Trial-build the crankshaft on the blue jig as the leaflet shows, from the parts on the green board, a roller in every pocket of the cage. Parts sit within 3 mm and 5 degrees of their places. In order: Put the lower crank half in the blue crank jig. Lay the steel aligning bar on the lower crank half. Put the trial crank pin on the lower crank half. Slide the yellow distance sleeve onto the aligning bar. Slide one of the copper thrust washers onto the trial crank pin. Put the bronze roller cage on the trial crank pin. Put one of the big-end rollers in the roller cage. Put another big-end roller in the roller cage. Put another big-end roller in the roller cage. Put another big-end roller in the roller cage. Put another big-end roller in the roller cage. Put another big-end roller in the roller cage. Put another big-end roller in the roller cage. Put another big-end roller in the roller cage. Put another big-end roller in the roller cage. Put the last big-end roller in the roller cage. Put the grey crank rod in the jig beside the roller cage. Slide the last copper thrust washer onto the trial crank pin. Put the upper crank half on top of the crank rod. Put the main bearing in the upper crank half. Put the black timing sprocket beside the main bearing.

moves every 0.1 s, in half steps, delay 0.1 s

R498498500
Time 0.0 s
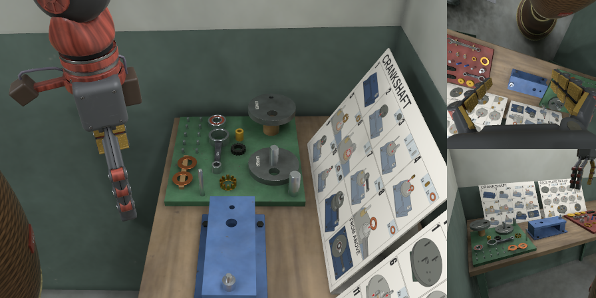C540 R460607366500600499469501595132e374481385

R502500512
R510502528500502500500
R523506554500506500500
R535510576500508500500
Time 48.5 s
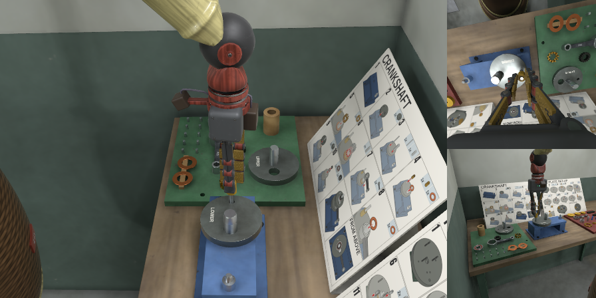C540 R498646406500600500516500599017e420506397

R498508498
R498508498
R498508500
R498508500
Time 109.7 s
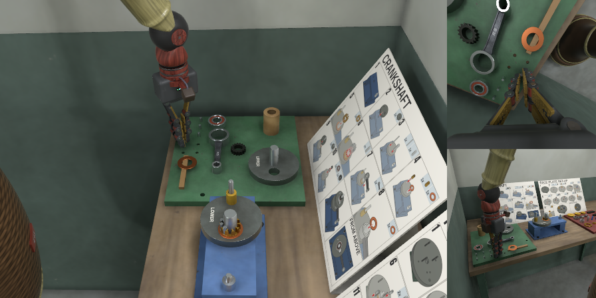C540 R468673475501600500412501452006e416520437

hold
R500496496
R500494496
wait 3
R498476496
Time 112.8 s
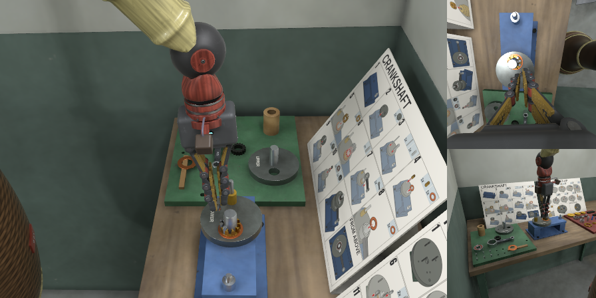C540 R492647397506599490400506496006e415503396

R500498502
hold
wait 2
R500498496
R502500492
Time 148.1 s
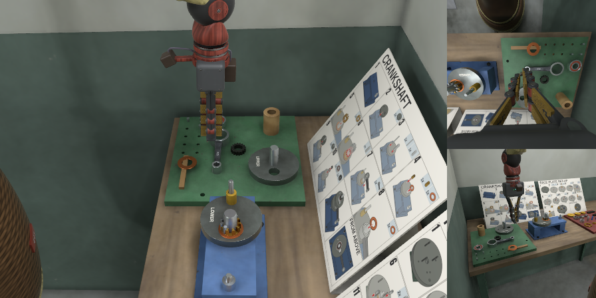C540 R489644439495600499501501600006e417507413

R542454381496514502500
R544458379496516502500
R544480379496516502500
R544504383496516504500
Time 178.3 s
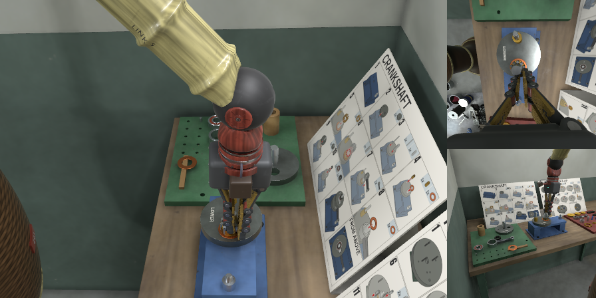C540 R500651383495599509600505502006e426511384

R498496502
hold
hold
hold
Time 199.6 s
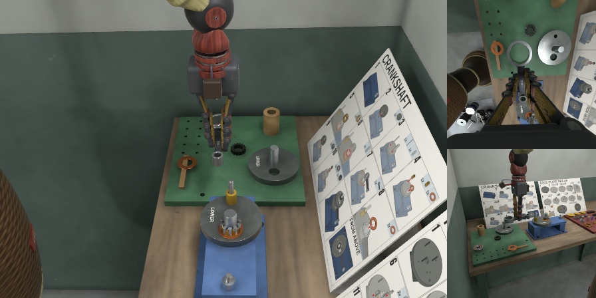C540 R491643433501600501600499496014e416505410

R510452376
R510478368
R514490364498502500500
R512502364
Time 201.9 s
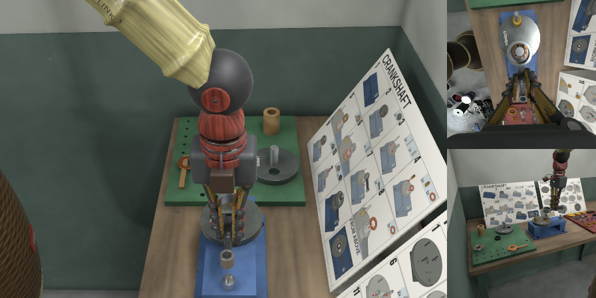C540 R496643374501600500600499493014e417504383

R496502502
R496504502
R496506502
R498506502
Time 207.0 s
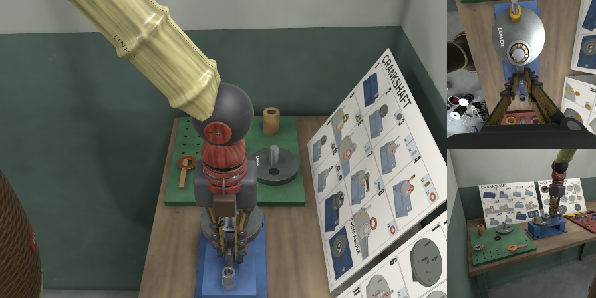C540 R497655374501600501600499494023e423510382

hold
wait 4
R496496502
R496496502498500500500
hold
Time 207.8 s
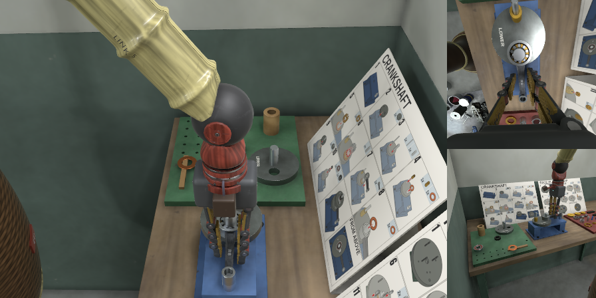C540 R496655374501600501600499494028e423510382

hold
hold
R498486500
R496474500
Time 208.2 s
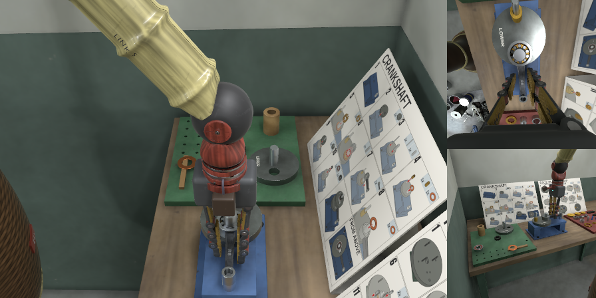C540 R496655374501600500600499494028e423510382

R496462500
R496458502
R496450508500498500500
R492446522500496500529
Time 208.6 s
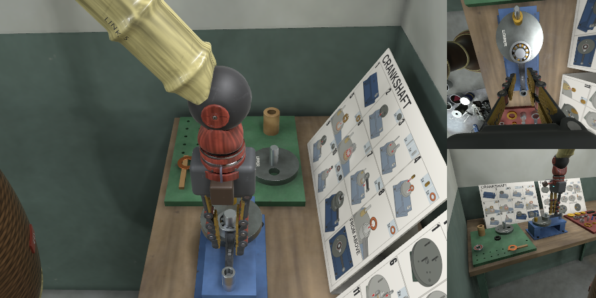C540 R496648374501600500600499494028e420507383

R483446552500490500500
R471452584500482500500
R463460608500478500500
R458468619500476500500
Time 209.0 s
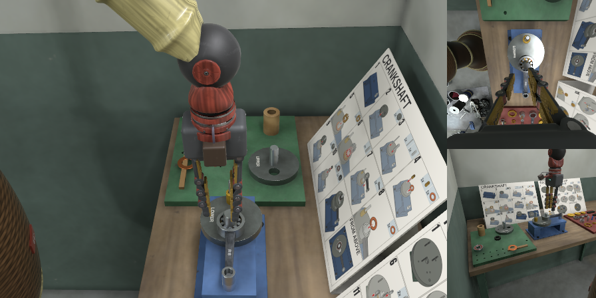C540 R492638386502600500600498503037e413501387

R458482623500476502500
R460496621502476502500
R460524615502476502500
R463552608502478500500
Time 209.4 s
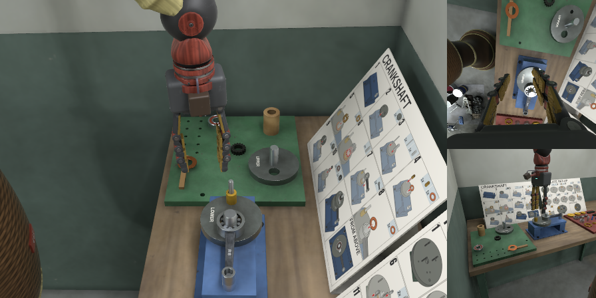C540 R485635409501600500598499518057e406497398

R465570604502480500500
R467576600504480500500
R467576598504480500500
R467576594502480500500
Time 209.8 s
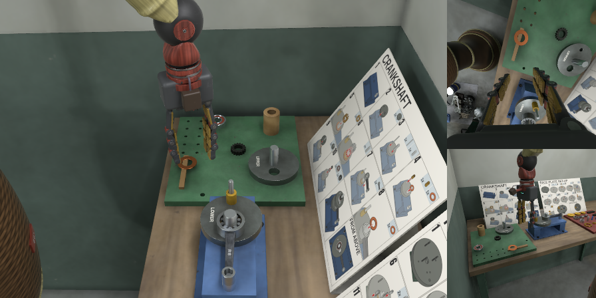C540 R478650433501600500594499534057e410502408

R469570586502482500500
R475560572502486500500
R481544552504490500500
R486532534504492500500
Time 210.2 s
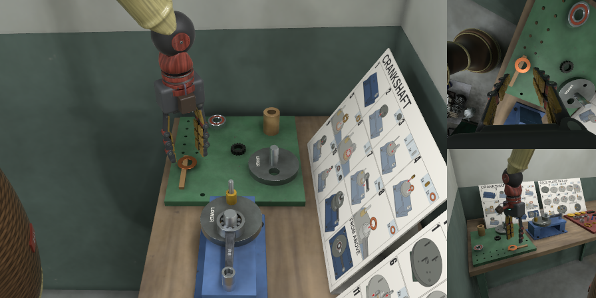C540 R472664450500600499589500545057e414510420

R494514516
hold
hold
hold
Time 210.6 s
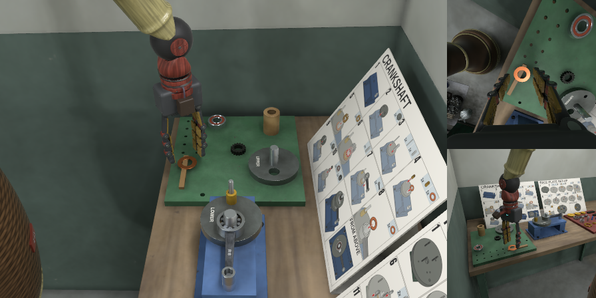C540 R471667453500600501588499548057e416513424

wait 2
R500498496
hold
R500498496
hold
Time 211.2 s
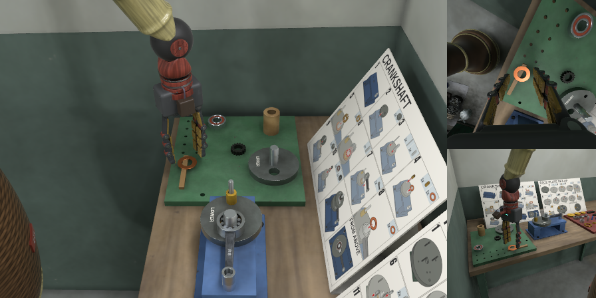C540 R471667453500600501588499548057e416513423

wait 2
R500508498
R500518498
R500524498
R498518498
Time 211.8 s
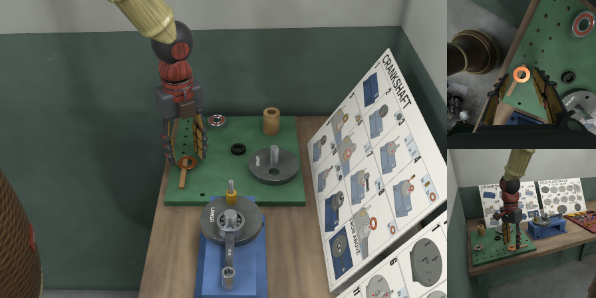C540 R472669453500600501588499548057e417515424

R496510496
R498504498
hold
R498498498
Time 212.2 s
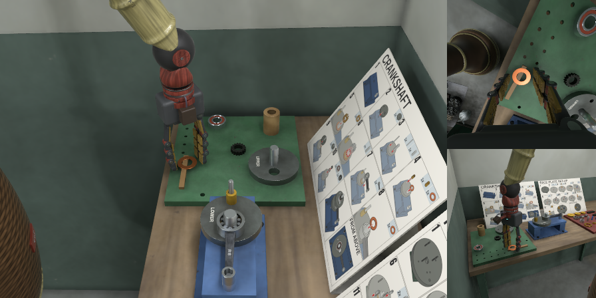C540 R472672453500600501588499548057e418516425

hold
R498496498500500500478
hold
hold
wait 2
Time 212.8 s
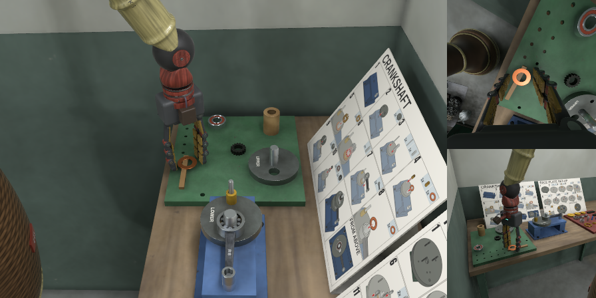C540 R471673453500600501588499548056e419517425

hold
hold
hold
hold
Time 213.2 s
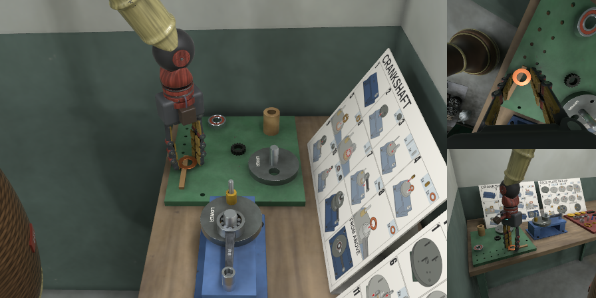C540 R471673453500600501588499548044e419517425

hold
hold
hold
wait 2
R500484496
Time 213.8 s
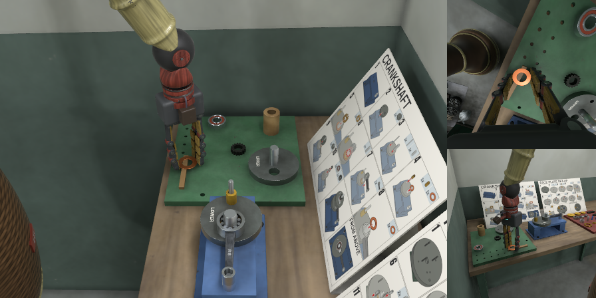C540 R471673453500600501588499548044e419517425

R500470494
R504456484500498500500
R508452468500496500500
R521444444500494500500
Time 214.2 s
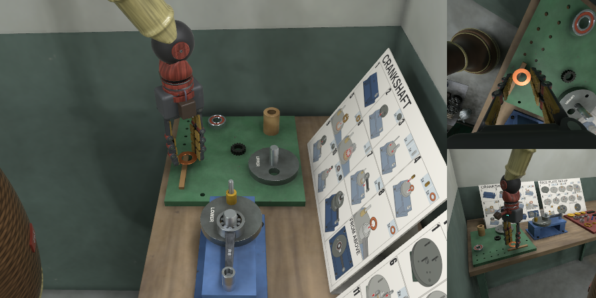C540 R472667452500600501587499548044e416514423

R529434426500492500500
R533426410500492500500
R535422404498490500500
R537422400498490500500
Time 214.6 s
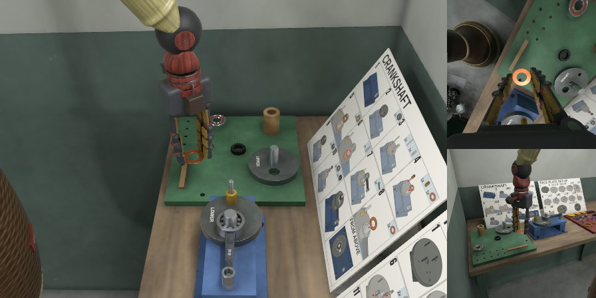C540 R478654436501600502585498553044e413506413

R539424401498490502500
R537430396498490502500
R541436395498488500500
R543460389498488500500
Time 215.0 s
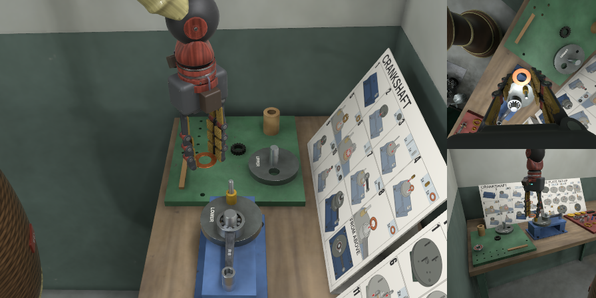C540 R486639416500600502581499559044e409500402

R544488385498488500500
R537520396498490500500
R531534418498492498500
R519538446498494498500
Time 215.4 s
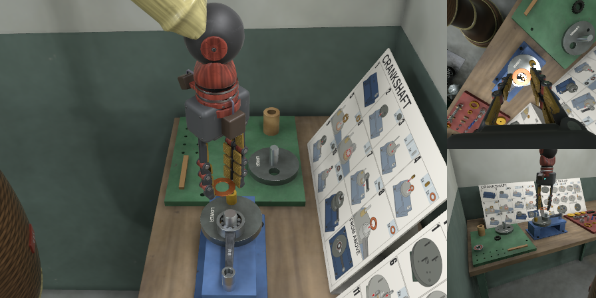C540 R494637396500600502576499565044e413501392

R510532470498496498500
R502518488
hold
hold
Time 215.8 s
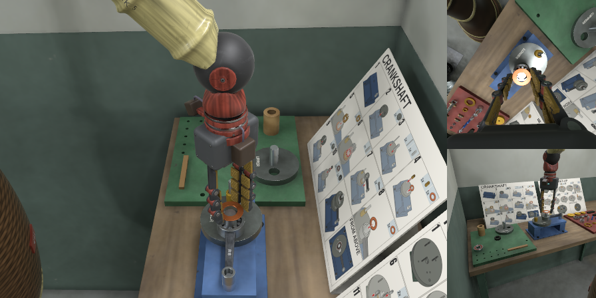C540 R497644388500600501574499567044e418505389

hold
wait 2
R498498502
hold
hold
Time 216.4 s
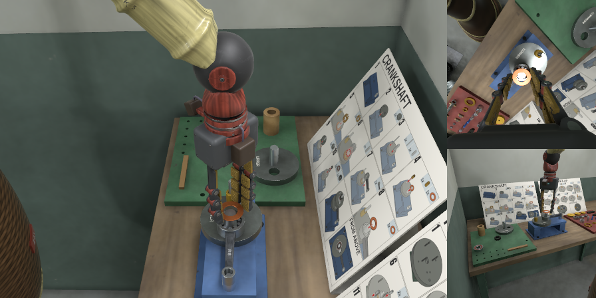C540 R497644388501600501574499567044e418505389

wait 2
R496500500
R496504500
R498508500
R498508500
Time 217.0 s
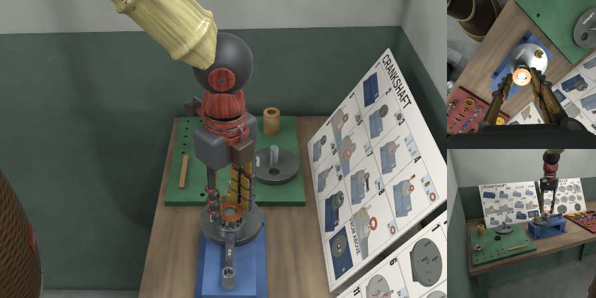C540 R497645388501600501574499567044e418505389

R498508502
R498508502
R498510500
R498508500
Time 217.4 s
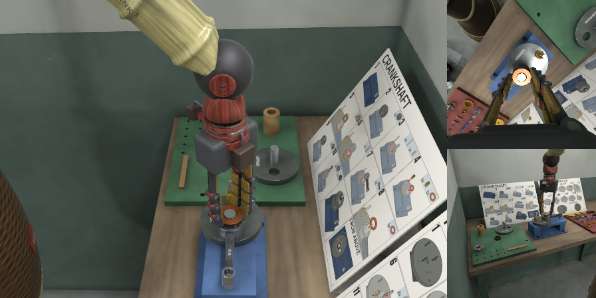C540 R497647389500600501574499567044e420506389

R498508500
R498506500
hold
hold
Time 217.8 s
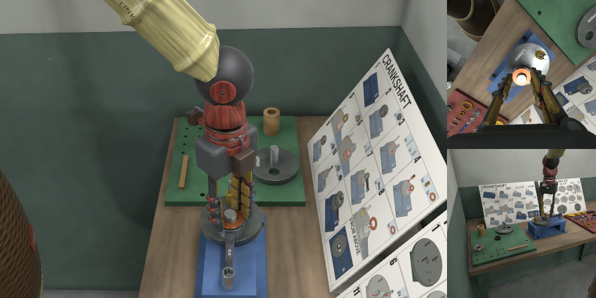C540 R497650389500600501574499567044e421507389

R498498500500500500513
hold
hold
hold
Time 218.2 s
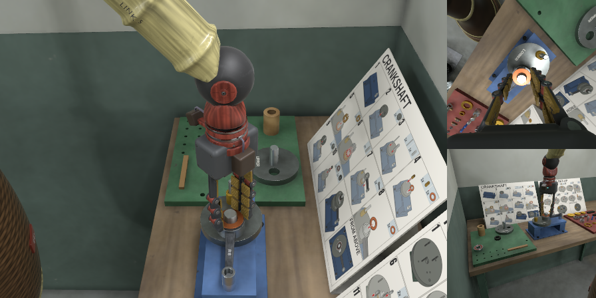C540 R497650389500600501574500567044e421507389

hold
hold
hold
hold
hold
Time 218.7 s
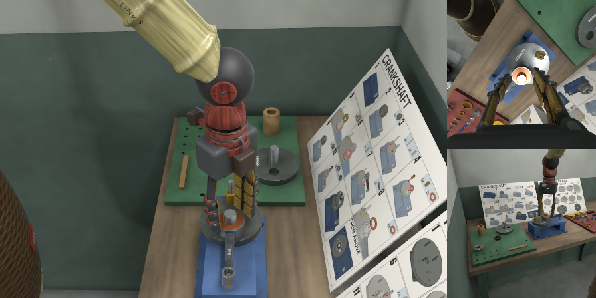C540 R497650388500600501574499567057e421507389

R496484500
R498468500
R500450504500498500500
R504442516500494500478
R517444548500484500500
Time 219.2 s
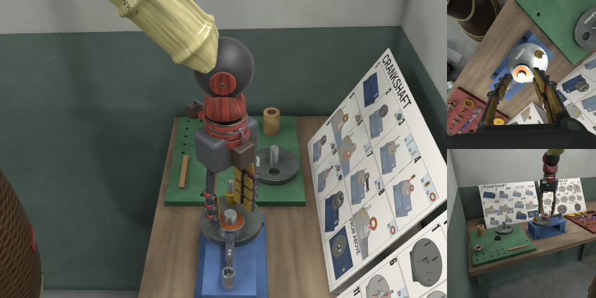C540 R497645389500600501574499567057e418505389

R531454582500474500500
R543468609498466500500
R546484623500462500500
R546508625502460500500
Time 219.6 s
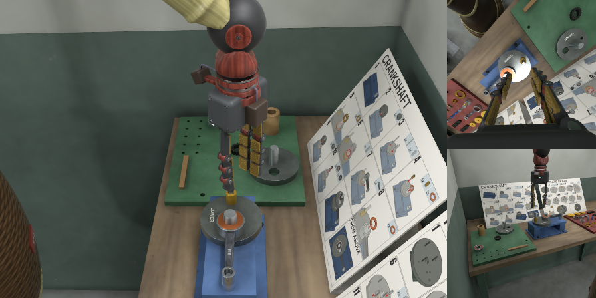C540 R503635403500600500562500579044e418504396

R544530619502462500500
R543548613502462500500
R543556609502464498500
R539556599502468498500
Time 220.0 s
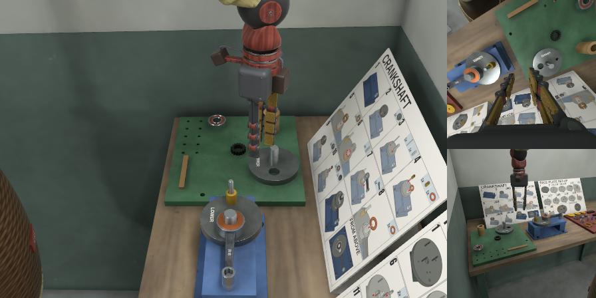C540 R513641428499600499538501592035e428513408

R531550584502472498500
R523536562502480498500
R515524540502486498500
R508512516
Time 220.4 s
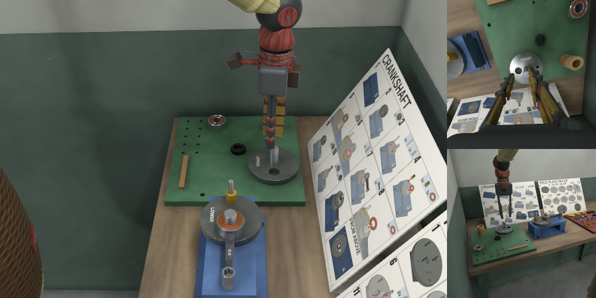C540 R520651446499600499519501598035e436525418

hold
hold
hold
hold
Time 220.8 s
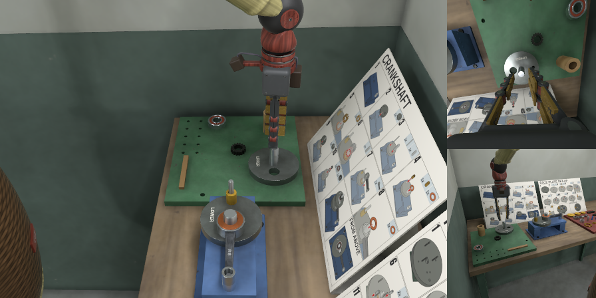C540 R521653449500600499516501599035e437527420

hold
hold
R498496496
hold
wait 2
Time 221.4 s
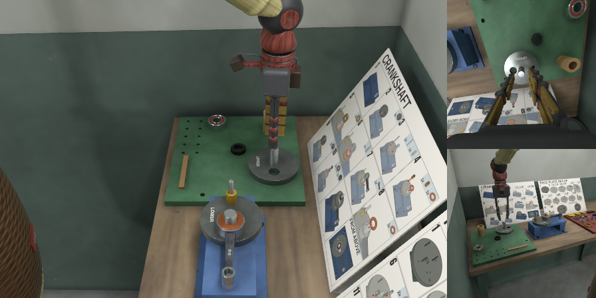C540 R521653449500600500516500599035e437527420

R500522496
R500546496
R498554496
R500538498
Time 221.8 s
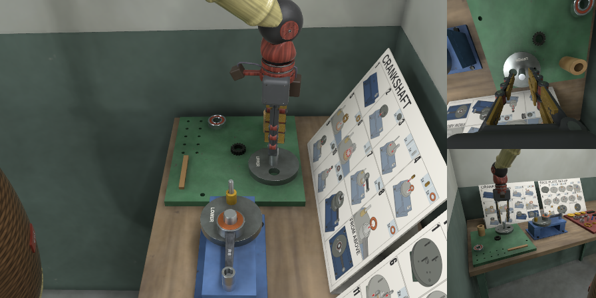C540 R521660448499600500516501599035e439530420

R498524498
R498512496
R498502498
hold
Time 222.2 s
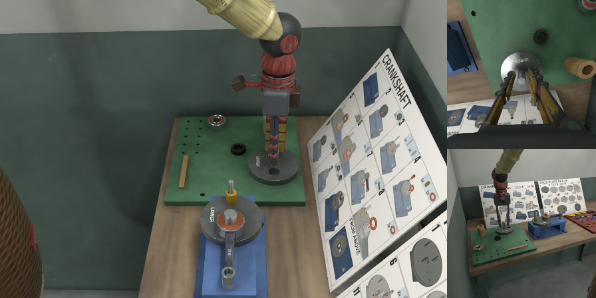C540 R522665448500600500516500599035e441533421

R498498498502500500475
hold
R498496496
hold
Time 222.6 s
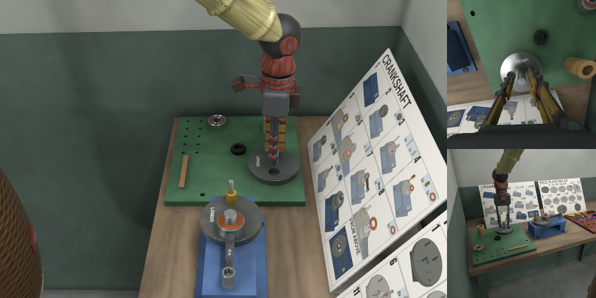C540 R522665448500600500516500599035e441534421

hold
hold
hold
hold
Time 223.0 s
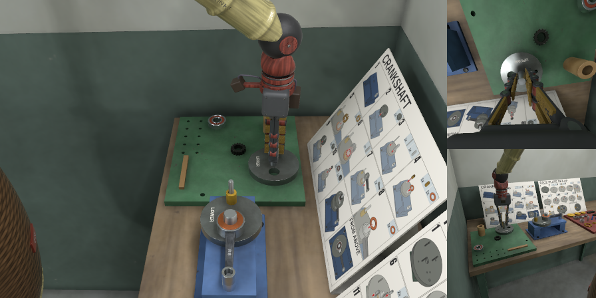C540 R521665448500600500516500599019e441533420

hold
hold
hold
hold
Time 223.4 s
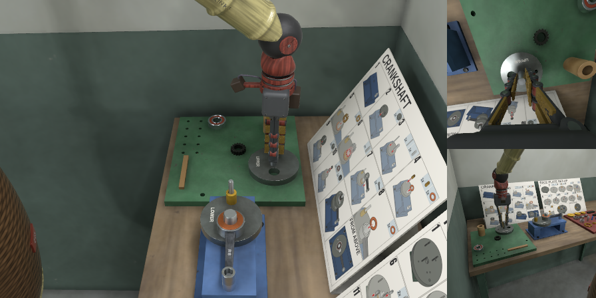C540 R521665448500600500516500599019e441533420

R498474498
R496450494
R492426480
R484412462
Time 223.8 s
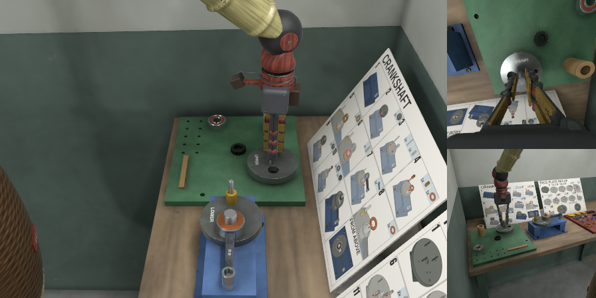C540 R521661448499600500516500599018e440532420

R473400440
R469392430
R469390424
R465398422
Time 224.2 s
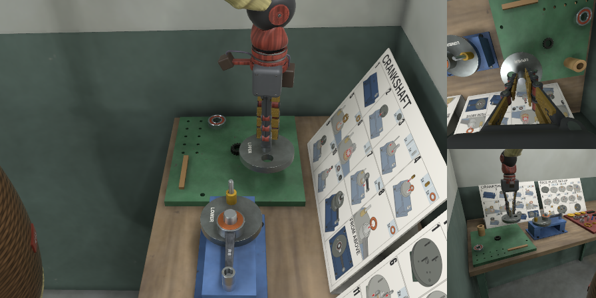C540 R516643436500600501516499599018e431517413

R463404416498498500500
R459414409
R453446399
R451478393
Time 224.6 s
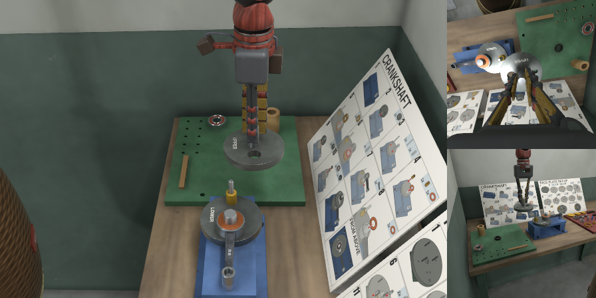C540 R507627418500600500515500599018e419504403

R453502399
R463504414
R471504438
R481500460
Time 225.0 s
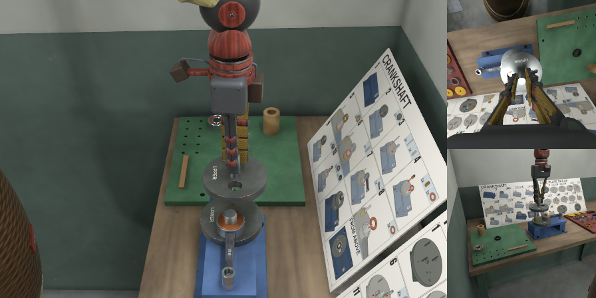C540 R499629399500600500515500599018e412499394

R490496482
hold
R498488502
hold
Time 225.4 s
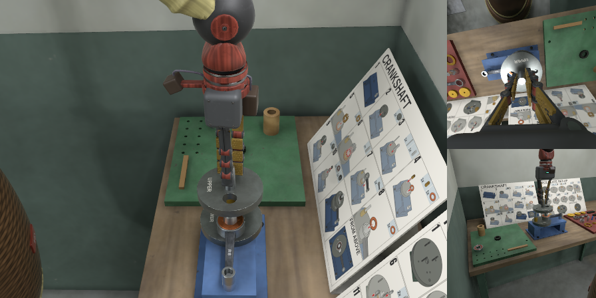C540 R497630395500600500515500599018e412499392

hold
hold
R496488500
R496488502
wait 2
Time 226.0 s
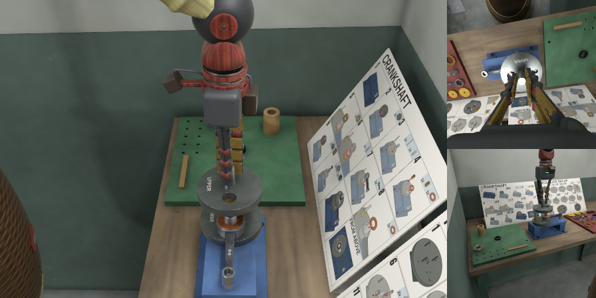C540 R497630395500600500515500599018e411499392

hold
hold
R498490500502500500500
R498494500504500500500
R498498500
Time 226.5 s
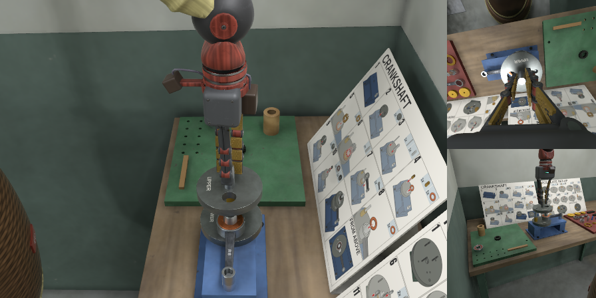C540 R497630395500600500515500599018e411499392

R498500500
R498500502
R498498502
R496498500
